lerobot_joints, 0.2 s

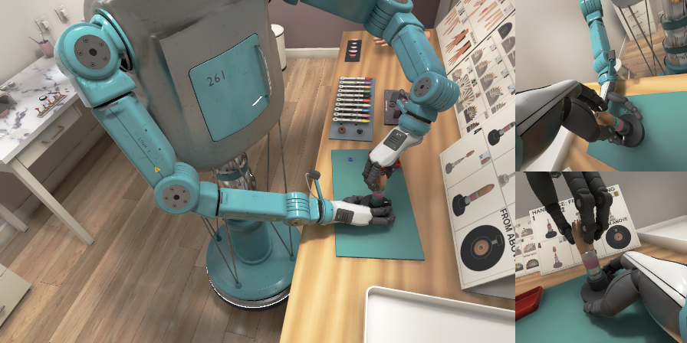R joints 25 4 -60 59 38 1 49, 439 126 21, 1 86 -51, 99 4 10, 68, tips 16 13 125, 22 91 127, 5 100 125. L joints 64 38 -78 83 101 -62 -67, 447 130 126, 1 1 -100, 18 98 1, 32, tips 15 -23 124, 24 -70 125, 6 -70 126. Torso joints 402. Base. Camera 663 -383 719, -56 42 -71, 70 70 -14
{"right_j1.pos": 24.7, "right_j2.pos": 3.9, "right_j3.pos": -60.0, "right_j4.pos": 59.3, "right_j5.pos": 38.1, "right_j6.pos": 0.9, "right_j7.pos": 49.3, "right_grip.pos": 70, "right_thumb_x.pos": 16.3, "right_thumb_y.pos": 12.8, "right_thumb_z.pos": 124.7, "right_index_x.pos": 21.9, "right_index_y.pos": 90.6, "right_index_z.pos": 127.3, "right_middle_x.pos": 5.4, "right_middle_y.pos": 100.3, "right_middle_z.pos": 125.2, "left_j1.pos": 63.8, "left_j2.pos": 37.5, "left_j3.pos": -78.5, "left_j4.pos": 82.8, "left_j5.pos": 101.3, "left_j6.pos": -61.7, "left_j7.pos": -67.4, "left_grip.pos": 33, "left_thumb_x.pos": 15.0, "left_thumb_y.pos": -23.4, "left_thumb_z.pos": 124.4, "left_index_x.pos": 23.8, "left_index_y.pos": -69.9, "left_index_z.pos": 125.4, "left_middle_x.pos": 6.0, "left_middle_y.pos": -70.2, "left_middle_z.pos": 125.5, "t1.pos": 402.5, "forward.pos": 0.0, "left.pos": 0.0, "turn_left.pos": 0.0}

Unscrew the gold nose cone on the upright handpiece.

{"right_j1.pos": 25.0, "right_j2.pos": 3.8, "right_j3.pos": -60.2, "right_j4.pos": 59.2, "right_j5.pos": 38.4, "right_j6.pos": 0.3, "right_j7.pos": 49.6, "right_grip.pos": 55, "right_thumb_x.pos": 20.1, "right_thumb_y.pos": 43.3, "right_thumb_z.pos": 118.6, "right_index_x.pos": 16.2, "right_index_y.pos": 80.8, "right_index_z.pos": 127.8, "right_middle_x.pos": 8.5, "right_middle_y.pos": 79.9, "right_middle_z.pos": 125.1, "left_j1.pos": 67.2, "left_j2.pos": 27.1, "left_j3.pos": -79.0, "left_j4.pos": 67.1, "left_j5.pos": 105.8, "left_j6.pos": -81.0, "left_j7.pos": -95.5, "left_grip.pos": 33, "left_thumb_x.pos": 14.8, "left_thumb_y.pos": -23.5, "left_thumb_z.pos": 124.4, "left_index_x.pos": 23.8, "left_index_y.pos": -69.7, "left_index_z.pos": 125.4, "left_middle_x.pos": 6.0, "left_middle_y.pos": -70.5, "left_middle_z.pos": 125.2, "t1.pos": 402.4, "forward.pos": 0.0, "left.pos": 0.0, "turn_left.pos": 0.0}
